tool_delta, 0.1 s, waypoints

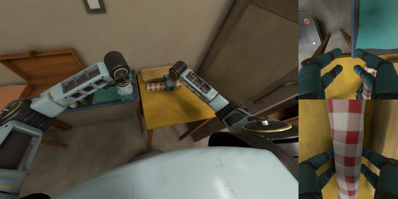R 130 542 475, -6 93 36, -14 -37 92, 41, tips 19 -28 131, 19 29 131, -19 29 131, -19 -29 131. L -111 428 304, -3 98 17, -16 -18 97, 23, tips 18 19 131, 19 -19 131, -19 -19 131, -19 19 131. Base. Camera 569, 0 84 54, 100 0 0

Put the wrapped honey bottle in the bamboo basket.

R500508481498500501486t500522492i500466486m500465486r500533486 L501500500500500500499t500501500i500500500m500499500r500501501 B500500500
